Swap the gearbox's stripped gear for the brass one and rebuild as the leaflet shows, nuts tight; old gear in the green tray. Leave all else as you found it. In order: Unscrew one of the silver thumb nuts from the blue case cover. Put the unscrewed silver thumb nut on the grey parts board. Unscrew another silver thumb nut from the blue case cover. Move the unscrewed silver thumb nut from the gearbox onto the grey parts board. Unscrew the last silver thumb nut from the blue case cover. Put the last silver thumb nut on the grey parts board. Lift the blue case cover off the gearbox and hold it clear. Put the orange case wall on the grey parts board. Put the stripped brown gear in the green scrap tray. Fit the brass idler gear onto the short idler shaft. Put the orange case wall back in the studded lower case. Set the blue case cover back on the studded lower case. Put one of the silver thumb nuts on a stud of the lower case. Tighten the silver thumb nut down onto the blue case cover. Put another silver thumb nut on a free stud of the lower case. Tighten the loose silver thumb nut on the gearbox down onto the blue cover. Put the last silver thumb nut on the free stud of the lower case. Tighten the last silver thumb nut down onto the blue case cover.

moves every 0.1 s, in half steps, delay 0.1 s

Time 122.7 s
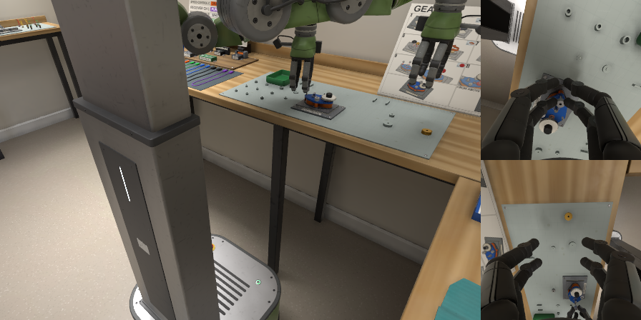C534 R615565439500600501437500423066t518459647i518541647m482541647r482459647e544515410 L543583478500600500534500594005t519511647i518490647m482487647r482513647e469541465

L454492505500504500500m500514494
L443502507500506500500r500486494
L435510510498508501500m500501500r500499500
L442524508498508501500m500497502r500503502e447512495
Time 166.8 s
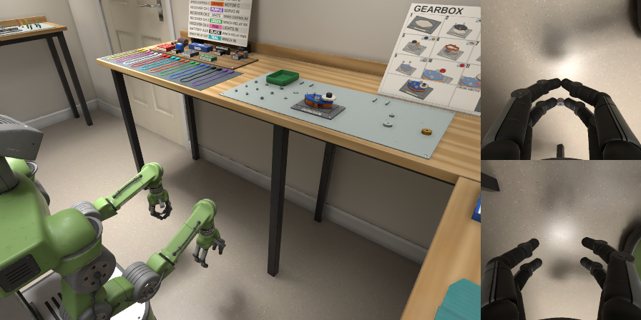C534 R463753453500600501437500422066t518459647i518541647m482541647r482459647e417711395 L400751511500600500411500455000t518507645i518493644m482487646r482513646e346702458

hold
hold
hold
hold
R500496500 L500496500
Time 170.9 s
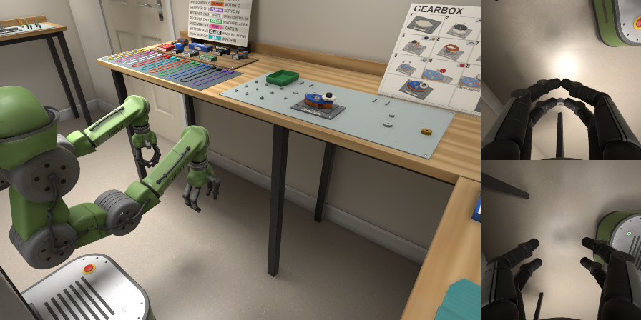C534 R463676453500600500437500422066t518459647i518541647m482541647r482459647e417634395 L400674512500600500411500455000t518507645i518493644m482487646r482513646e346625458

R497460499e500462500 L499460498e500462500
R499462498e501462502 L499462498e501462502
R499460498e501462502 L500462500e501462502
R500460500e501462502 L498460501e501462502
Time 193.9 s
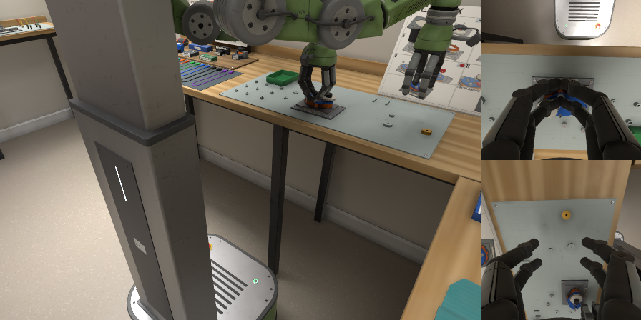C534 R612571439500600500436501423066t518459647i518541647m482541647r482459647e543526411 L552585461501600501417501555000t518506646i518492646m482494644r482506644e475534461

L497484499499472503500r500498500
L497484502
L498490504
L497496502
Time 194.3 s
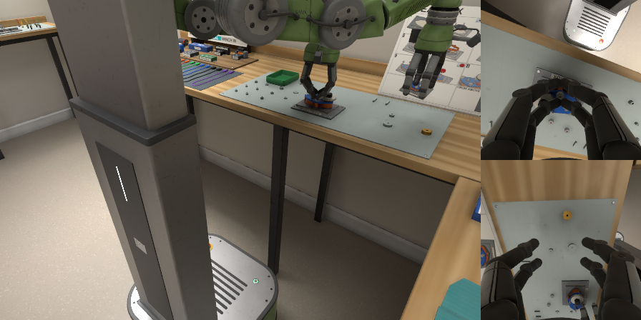C534 R613571439500600500436500423066t518459647i518541647m482541647r482459647e542526411 L553583461500600501407499536000t518506646i518492646m482494645r482507645e476531461

hold
Lr500497499
hold
L498500501499508498500
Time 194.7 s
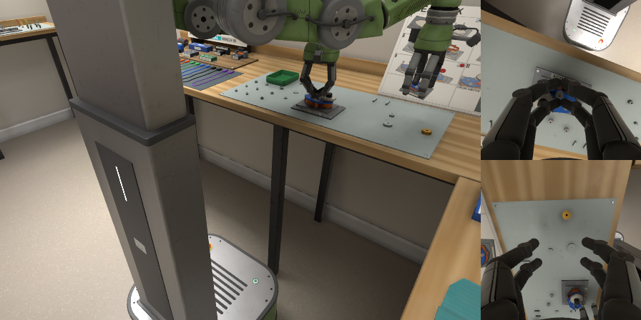C534 R612571439500600500436500423066t518459647i518541647m482541647r482459647e542526411 L553582461500600501407500536000t518506646i518492646m482494645r482507645e476531461

L490500504499550498500i500504499
L483498506500594500500
L482498509500614500500
Re503498501 L487500513500618500500e498526504
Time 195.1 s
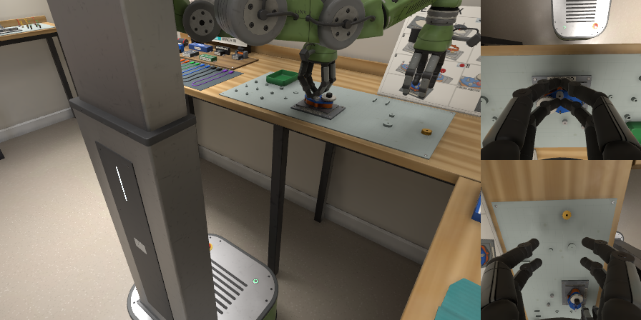C534 R612571439500600500436500423066t518459647i518541647m482541647r482459647e542526411 L551582462500600500441500581000t518506646i518493646m482494646r482507645e474533461

L491500515501620502500
L495498515501620502500
L501496516500620500500
L502500518500620500500m500504499
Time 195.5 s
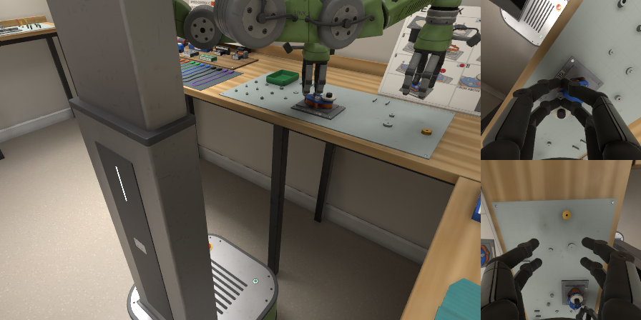C534 R612571439500600500436500423066t518459647i518541647m482541647r482459647e542526411 L550582466500600500526500597000t518506646i518493646m482494646r482507645e475538462

L505500516500620500500
L507502512500612500500
L506516506502570499500r500496499
L500528500502518499500
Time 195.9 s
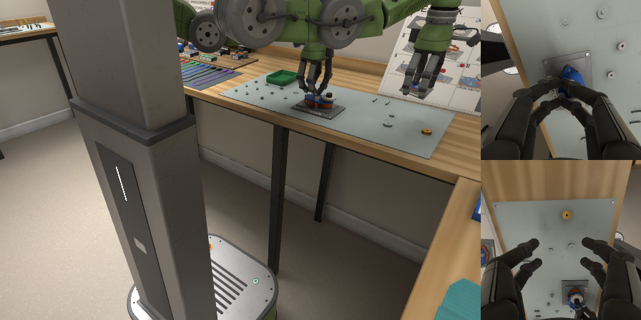C534 R612571439500600500436500423066t518459647i518541647m482541647r482459647e542526411 L552584468500600500584500554000t518506646i518493646m482494646r482507646e477541463

L491520496499456498500t500498499
L483518492500406500500e483504499
L484518486499382503500r500497499e487502494
L487518482499376503500
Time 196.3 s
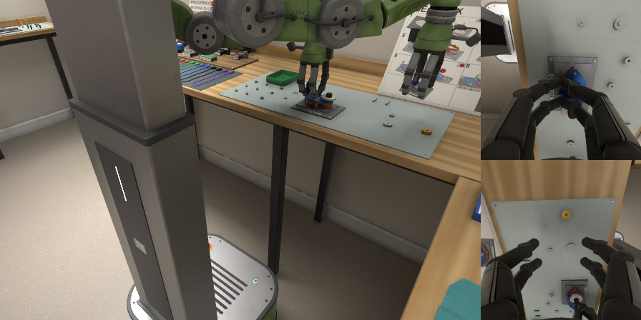C534 R612571439500600500436501423066t518459647i518541647m482541647r482459647e542526411 L550585467501600500545500589000t518506646i518493646m482494645r482506645e475541463

L490518480499376503500
L495516480500376504500m500503500r500498500
L498516482500376504500
L503516482499378503500
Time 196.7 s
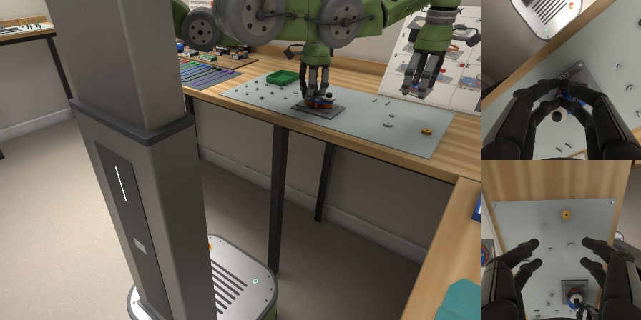C534 R612571439500600500436501423066t518459647i518541647m482541647r482459647e542526411 L550585463501600501458500591000t518506646i518493646m482494645r482506645e474537461

L508516486498378501500
L510514489497386502500m500502500e512488497
L504500495498426504500
L497486499498480504500m500501500r500498500
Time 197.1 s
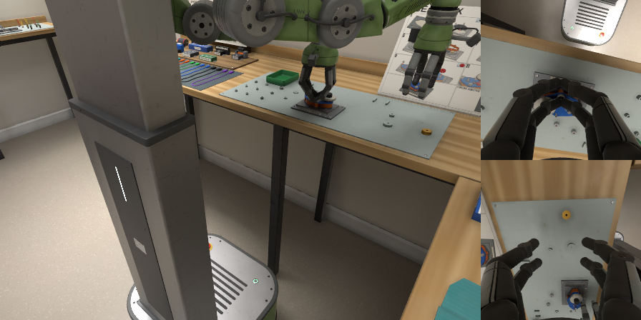C534 R612571439500600500436501423066t518459647i518541647m482541647r482459647e542526411 L553584460500600501408500539000t518506646i518493646m482494645r482507645e476533460

L490484504498542501500
L485488509499592498500
L481496512500614500500
L485498514500620500500m500503499r500497499
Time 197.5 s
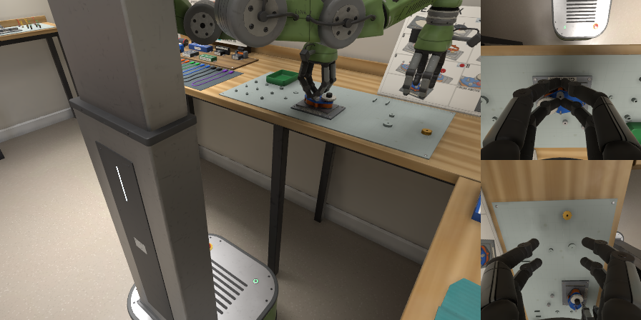C534 R612571439500600500436501423066t518459647i518541647m482541647r482459647e542526411 L551582462500600500441500581000t518506646i518493646m482494646r482507646e474535461

L492498517500620500500
L497500518501620502500
L501500516501620502500
L503498517500620500500
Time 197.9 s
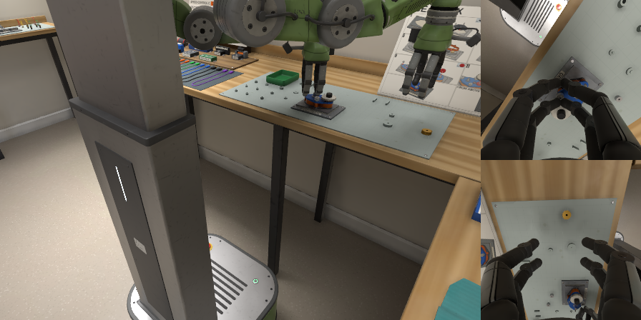C534 R612571439500600500436500423066t518459647i518541647m482541647r482459647e542526411 L550582466500600500526500597000t518506646i518493646m482494646r482507646e475538462

L505498516500620500500
L507502512500612500500
L504516507502570499500
L498528501501518497500
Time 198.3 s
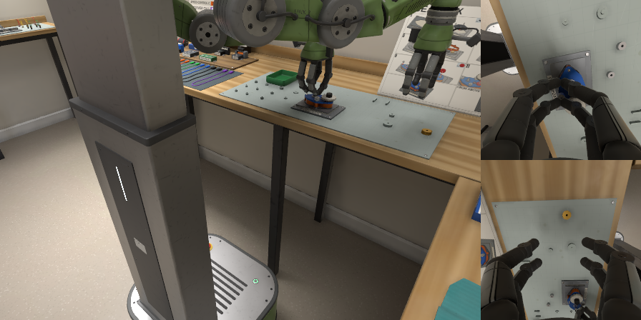C534 R612571439500600500436501423066t518459647i518541647m482541647r482459647e542526411 L552584468500600500584500554000t518506646i518493646m482494646r482507646e477541463

L492522495499454498500e493518500
L485518491498406501500e489510497
L484516486499382503500e489502493
L487516482500378504500
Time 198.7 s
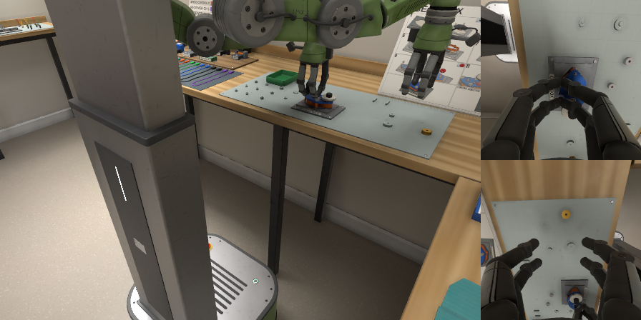C534 R612571439500600500436501423066t518459647i518541647m482541647r482459647e542526411 L550585467501600499545500590000t518506646i518493646m482493645r482506645e475542463

L491516482500376504500
L495516480499376503500
L500516481499376503500
L504516483499378503500
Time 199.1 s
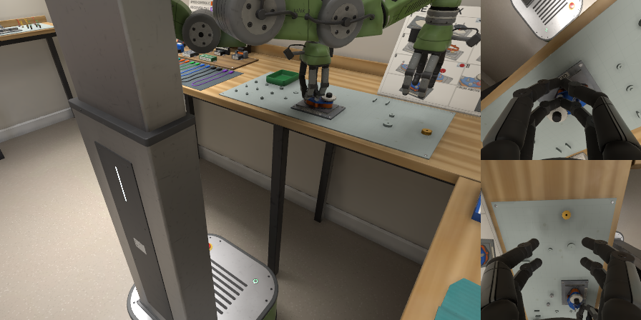C534 R612571439500600500436501423066t518459647i518541647m482541647r482459647e542526411 L550585463502600500458501591000t518506646i518493646m482494645r482506645e474538461

L508516486499378503500
L510514489499386503500
L506500494498426504500
L498486501497480502500m500502500r500498500
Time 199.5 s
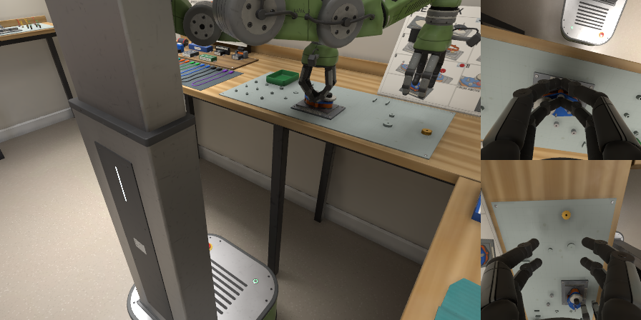C534 R612571439500600500436501423066t518459647i518541647m482541647r482459647e542526411 L553585460501600501409500541000t518506646i518493646m482494645r482506645e476535460

L490484506498542501500
Re500498500 L484488508500592500500e495518503
L482496509500614500500
L487498513500620500500
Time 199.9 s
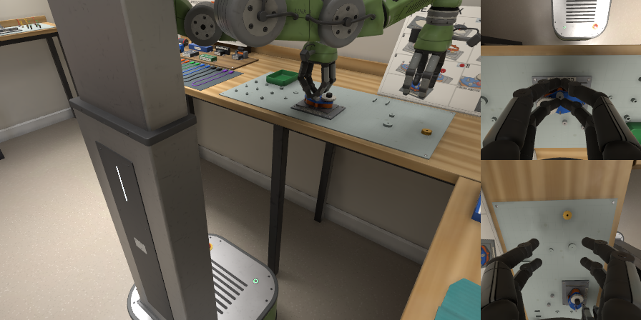C534 R612571439500600500436500423066t518459647i518541647m482541647r482459647e542525411 L551583462500600500441500581000t518506646i518493646m482494646r482507646e475537461

L492498517500620500500r500497499
L495498519500620500500m500503499
L502498518500620500500
L503500517501620502500
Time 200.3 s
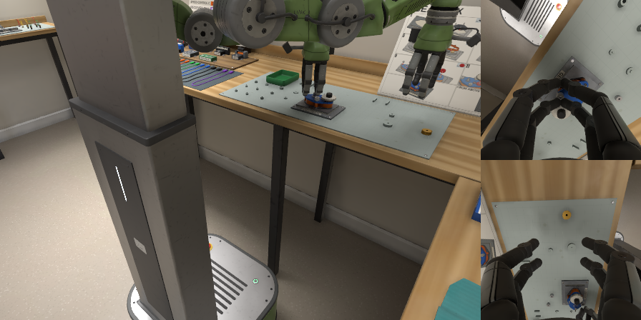C534 R612571439500600500436500423066t518459647i518541647m482541647r482459647e542525411 L550582466500600500526500597000t518506646i518493646m482494646r482507646e475540462

L507500515502620499500
L507502512500612500500
L504514507500570500500
L498528501500518500500
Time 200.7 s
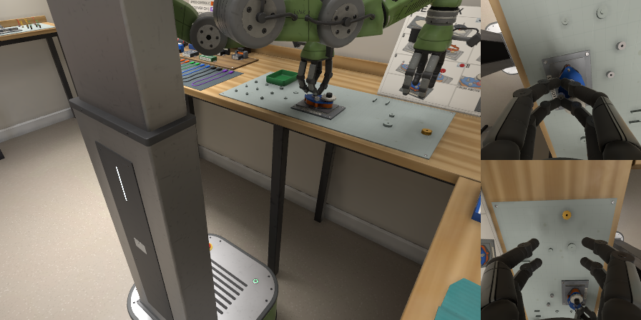C534 R612571439500600500436500423066t518459647i518541647m482541647r482459647e542525411 L552583468500600500583500556000t518506646i518493646m482494646r482507646e478541463

L491522496502454499500
L483518492500406500500
L484516486501382502500
L485516483499378503500
